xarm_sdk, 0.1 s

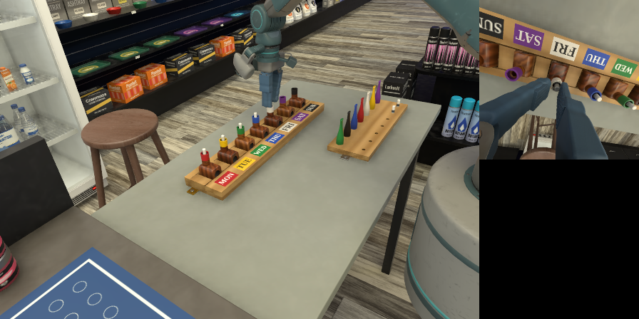R 705 -7 98, -1 6 -100, -28 96 6, 16. Base. Camera -75 642 559, 69 -47 -55, -60 -80 -8
arm.set_servo_cartesian([705.4, -6.8, 97.5, 176.8, 0.4, -163.6])
arm.set_gripper_position(154)
base.move(0.0, 0.0, 0.0)

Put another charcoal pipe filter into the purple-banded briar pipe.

arm.set_servo_cartesian([705.7, -6.1, 104.0, 176.8, 0.4, -163.6])
base.move(0.1, 0.0, 0.0)
